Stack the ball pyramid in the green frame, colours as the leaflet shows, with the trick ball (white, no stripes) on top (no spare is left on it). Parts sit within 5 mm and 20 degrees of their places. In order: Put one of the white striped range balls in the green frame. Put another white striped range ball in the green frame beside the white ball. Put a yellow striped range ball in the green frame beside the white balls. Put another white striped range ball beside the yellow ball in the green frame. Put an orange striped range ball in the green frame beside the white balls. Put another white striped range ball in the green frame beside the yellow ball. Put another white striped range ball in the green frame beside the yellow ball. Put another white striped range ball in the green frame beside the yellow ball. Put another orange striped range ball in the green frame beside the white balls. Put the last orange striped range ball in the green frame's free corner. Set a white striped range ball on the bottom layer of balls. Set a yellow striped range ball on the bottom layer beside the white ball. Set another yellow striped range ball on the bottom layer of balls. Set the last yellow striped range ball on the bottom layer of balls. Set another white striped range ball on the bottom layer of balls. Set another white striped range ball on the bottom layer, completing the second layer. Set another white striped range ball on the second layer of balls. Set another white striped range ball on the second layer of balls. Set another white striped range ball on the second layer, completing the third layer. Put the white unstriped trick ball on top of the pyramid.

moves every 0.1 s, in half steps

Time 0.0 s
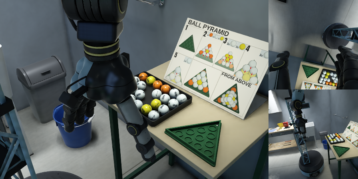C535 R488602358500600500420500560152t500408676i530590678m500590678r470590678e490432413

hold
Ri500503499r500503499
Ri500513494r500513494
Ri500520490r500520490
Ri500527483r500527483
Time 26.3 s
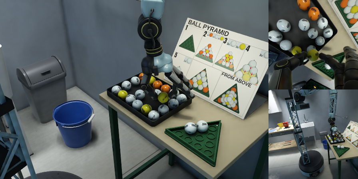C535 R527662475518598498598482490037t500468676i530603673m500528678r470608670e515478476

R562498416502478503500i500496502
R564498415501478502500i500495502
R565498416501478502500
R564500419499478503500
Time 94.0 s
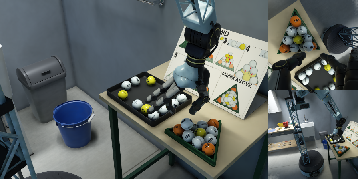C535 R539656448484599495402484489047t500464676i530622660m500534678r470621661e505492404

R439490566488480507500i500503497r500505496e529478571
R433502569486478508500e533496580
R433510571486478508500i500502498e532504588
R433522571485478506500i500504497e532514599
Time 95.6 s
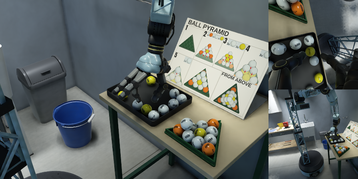C535 R511667477481593470412470463047t500464676i530625657m500534678r470623658e517500445

R498538501e498538501
R499534498
R500528500t500502500m500499500r500501498
R501520502t500505500m500495500
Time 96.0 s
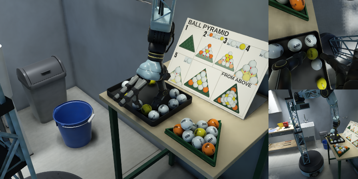C535 R510674477481593470412470463047t500464676i530625657m500534678r470623658e517507445

R500512500
Rt500505500m500495500
Rt500505500m500495500
Rt500501500i500499501m500497500
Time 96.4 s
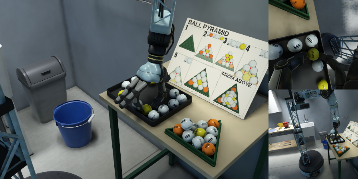C535 R511676477481593470412470463038t500469676i530625657m500530678r470619662e517508446

Rt500503499i500496503m500493498r500503497
Rt500506498i500493506m500488496r500499501
R498496501t500507498i500493506r500495504
R500488500t500508498i500492506m500488497r500494505
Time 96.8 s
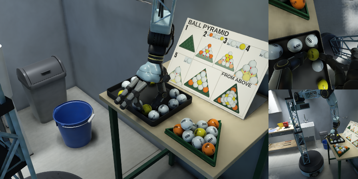C535 R510676477481593470412470463036t500469676i530619662m500528678r470617664e517508446

R500468500i500492506r500493505
R502448496i500492506e501456486
R515432487502504499500i500492505r500497502e499438466
R527426471504508500500i500492505e492432442
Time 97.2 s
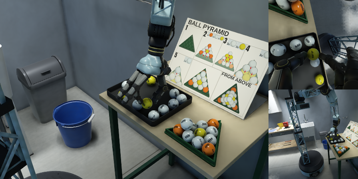C535 R512666476482594470412471463036t500469676i530609669m500528678r470607671e517499443

R547430450507514500500i500492505r500501499e485440418
R560438433509518499500i500492504e477446400
R571460424511520498500e473472398
R572482421511520498500e471494406
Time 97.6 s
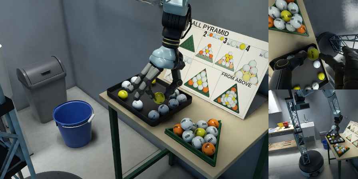C535 R524654464480596479408474472036t500469676i530599674m500528678r470603673e513488424

R575492422512520497500i500495502e469506411
R573496423512520497500e468518412
R572500421511520496500e468522421
R570504422511520496500e469530430
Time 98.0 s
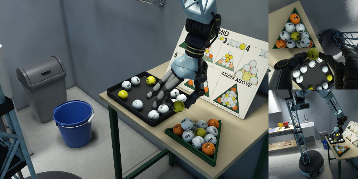C535 R540652447479597490404477484036t500469676i530595676m500528678r470603674e506491406

R564506431510518497500e469532439
R554506441509516495500
R534506462504510495500
R517504481502504496500
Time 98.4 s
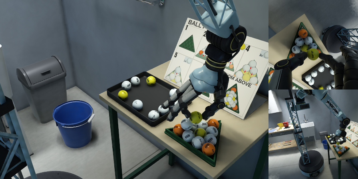C535 R551654435480598498402480494036t500469676i530595676m500528678r470603674e501498396

hold
R502500499
hold
hold
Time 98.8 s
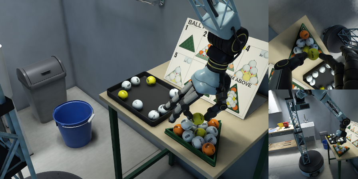C535 R552654434481598499402481494036t500469676i530595676m500528678r470603674e501498395

R502512499
R502526496
R502538496
R500540500
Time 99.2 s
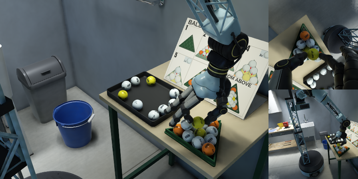C535 R552659434481598499402481494036t500469676i530595676m500528678r470603674e501502396

R498534504
R498526504t500506498m500491498r500504498
R497518502t500502499m500497499r500501499
R498512501t500499500m500501500r500499500
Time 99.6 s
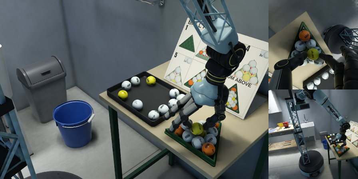C535 R552665434481598499402481494036t500469676i530595676m500529678r470604673e502507398

Rr500499501
Rt500499500r500496502
Rt500499500m500501500
Rt500497500i500504498m500503500r500501499
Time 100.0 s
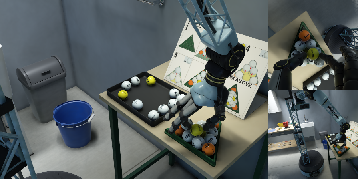C535 R552666434481598499402481494039t500468676i530595676m500530678r470600675e502508398

Rt500496500m500504500r500502499
Ri500505498r500503499
Ri500514492r500512493
R500494500i500519488r500517488e496502493
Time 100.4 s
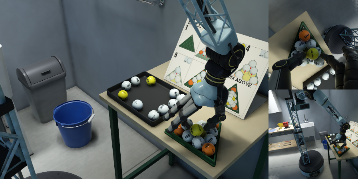C535 R552666434481598499402481494046t500464676i530602673m500533678r470606672e502508398

R498486501i500518488r500513490
R495470503500502500500i500514490r500507495
R488458511500504500500i500508494r500505496
R474454527500506500500i500505496r500505496
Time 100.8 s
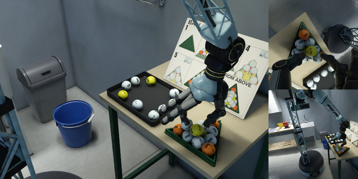C535 R551660436481598499402481495046t500464676i530622659m500534678r470617663e502502397

R454462545501510502500r500506495
R442476559501514502500r500505495e508460514
R433490569500516500500i500501499r500504496e510466522
R432498574500516500500r500503497e513476527
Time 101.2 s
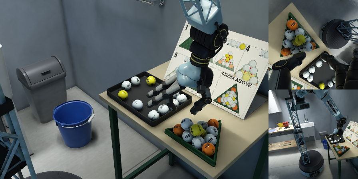C535 R539655447482598501402482505046t500464676i530624658m500534678r470621661e503492400

R429498573501514502500r500503497
R431496572501514502500
R429500573501516502500
R431500572501516502500r500503497e520482551
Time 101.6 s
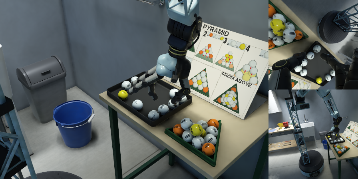C535 R526655461482598503403481515046t500464676i530624657m500534678r470620661e508487409

R430500571501516502500e520486555
R430500571500516500500r500503497e522484566
R429500573500516500500r500503497e523486575
R429506573501516502500r500503497e522492582
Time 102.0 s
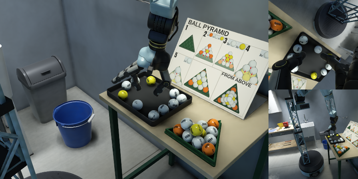C535 R509655478482598505406482528046t500464676i530624657m500534678r470617663e512483424

R430514571501514502500r500503497e522498589
R428526572501514502500r500504496e520518590
R430534571500516500500e515540565
R438536564500514500500r500506495e509554536
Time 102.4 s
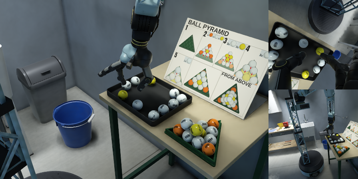C535 R494660494483598507410481538046t500464676i530624657m500534678r470615665e517486442

R448532553500512500500e506556518
R465520536500508500500
R483510519500504500500r500505496
R492502507r500505496
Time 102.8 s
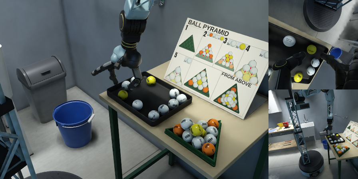C535 R487665502483598508412481544046t500464676i530624657m500534678r470618663e517495445

R498500501r500505496
Rr500504496
Rr500503497
R500502500
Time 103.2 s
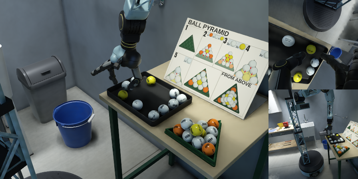C535 R486665502483598508412481544046t500464676i530624657m500534678r470623658e517495445

R499514498
R499528498
R498538501
R500540500
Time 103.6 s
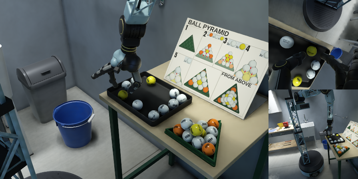C535 R486670502483598508412481544046t500464676i530624657m500534678r470625657e517500445

R499534498e498538492
R499526498t500502500m500498500e498530492
R500518500t500505500m500495500
R501512502
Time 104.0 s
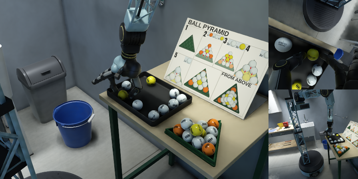C535 R486676502483598508412481544043t500465676i530624657m500532678r470625657e517506445

Rt500505500m500495500
Rt500501500m500498500
Rt500503499i500498502m500493498r500498502
Rt500506498i500493506m500489497r500493506
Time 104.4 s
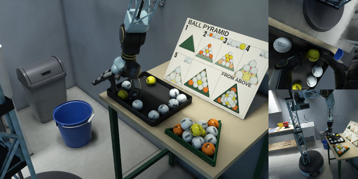C535 R486677502483598508412481544039t500468676i530624657m500530678r470624657e517507445

Rt500507498i500493506m500487496
R500494500i500492506r500492506
R502486496t500508498i500492506r500492506
R512468489500502500500i500492506r500492506
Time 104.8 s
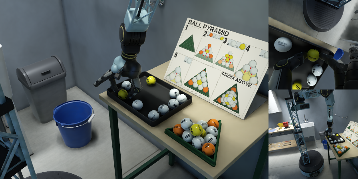C535 R486676502483598508412481544037t500468676i530615665m500529678r470615665e517505445

R525450479500504500500i500492505r500492505
R543434463500506500500i500492505r500492505e498418476
R557426451500508500500i500492505r500492505e493410467
R566430443499510498500i500492505r500492505e489414460
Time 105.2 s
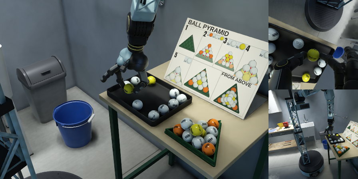C535 R495663494484598509414481548037t500468676i530605671m500529678r470605671e517490440

R568442442499510498500i500493503r500493504e484436445
R568462442500510500500e481466428
R570480441500510500500i500497501e480492421
R568492442497510499500i500496502r500498501e479508420
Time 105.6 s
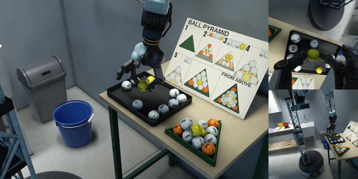C535 R510654482485598510418482554037t500468676i530598675m500529678r470599675e513481426

R568498442499510498500e479514429
R568500442499510498500e480514438
R570500441499510498500e479518440
R570500441499512498500e480520445
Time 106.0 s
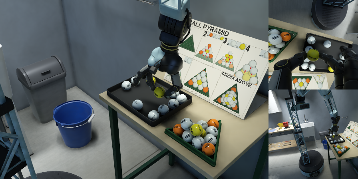C535 R525653470487599510422483560037t500468676i530594677m500529678r470598676e508484412

R568500442499512498500e480520449
R568502442499510498500e482522457
R568500442498510497500e482520462
R568500442498510497500
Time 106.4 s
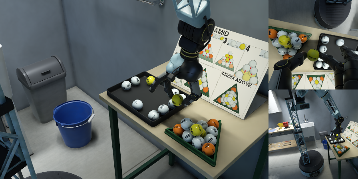C535 R540653457488599510427484567037t500468676i530594677m500529678r470598676e504489401

R566502443499510498500
R562506448499508498500
R552508458499508498500
R533506474
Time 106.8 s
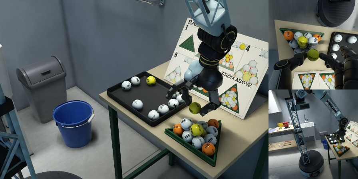C535 R553655446489599511431485571037t500468676i530594677m500529678r470598676e502495397

R516502484
R506500494499502498500
hold
R500500500499500498500
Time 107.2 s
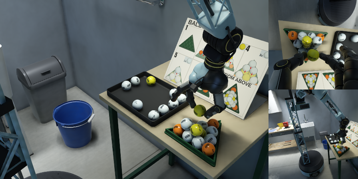C535 R555655444490599511432486572037t500468676i530594677m500529678r470598676e501496396

hold
R498502501
R502514503
R505528504
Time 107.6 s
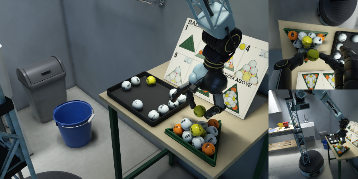C535 R555656444491599510432486572037t500468676i530594677m500529678r470598676e502497397

R502538503e503540505
R500538500e501542502
R497534499e499530503
R496528498t500506499m500491498
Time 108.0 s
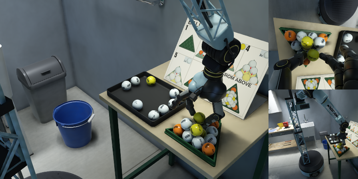C535 R555664444490599510432486572037t500468676i530594677m500529678r470597676e502505398

R497518499500500500500t500502499m500497499
R499512498t500499500m500501500
hold
Rt500499500m500501500
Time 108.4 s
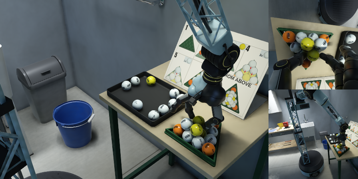C535 R555667444490599510432486572040t500467676i530594677m500531678r470598676e502507398

Rt500499500
Rt500497500m500502500
hold
R498494501i500509496m500502500r500508496
R498486501i500517491r500516491
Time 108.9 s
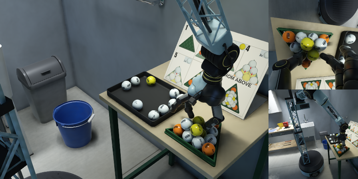C535 R555667444490599510432486572045t500464676i530596676m500533678r470599675e502507398

R500468500i500523486m500501500r500516490
R499452503i500519487m500501500r500511492
R492442518500502500500r500505496
R484446537500506500500i500507494r500507495
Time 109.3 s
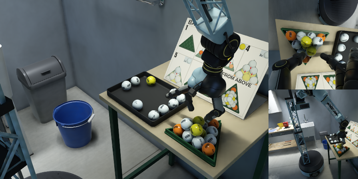C535 R554658446491599510433486573046t500464676i530620661m500534678r470612667e502498398

R473462562501510502500i500504496r500506495e511454523
R466478580502512503500i500503497r500505496e518468538
R460492590501512502500i500503497r500508493e522474550
R457496594501512502500i500505496
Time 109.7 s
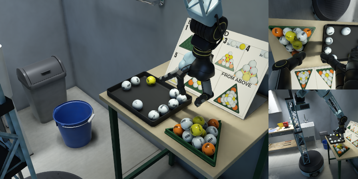C535 R549652459491599512438485577046t500464676i530621660m500534678r470618663e506489406

R456500595501514502500
R457500594501514502500i500502498
R458500596503514501500e525484576
R458500596503514501500
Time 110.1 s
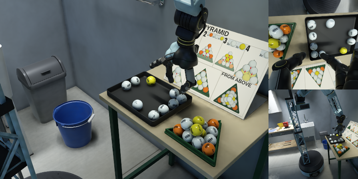C535 R538652482492599513448484584046t500464676i530624657m500534678r470624657e512484422

R457500594503514501500
R457504594501514502500
R457512597501512502500
R457524594503512501500
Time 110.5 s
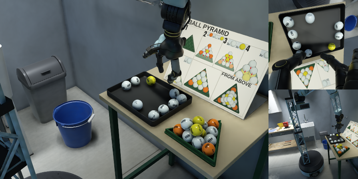C535 R529653502493599515457483589046t500464676i530624657m500534678r470624657e516481444

R458536591503514501500
R459542589501514502500
R463540584501512502500
R469532574502510499500
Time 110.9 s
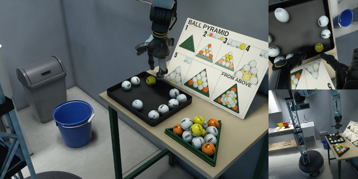C535 R521661519493598517465481592046t500464676i530624657m500534678r470624657e517485470

R479520547502506499500
R487510526
R495504507
hold
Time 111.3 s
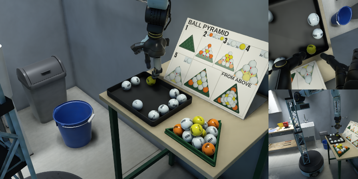C535 R517665528494598518469481593046t500464676i530624657m500534678r470624657e516487482

R500500500
hold
R500500500
R498512501
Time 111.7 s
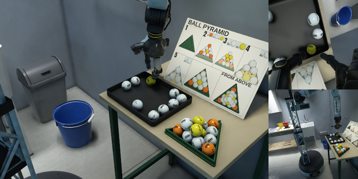C535 R517665528494598518469481593046t500464676i530624657m500534678r470624657e516487482

R498526504
R498536504
R501538502
R499536498
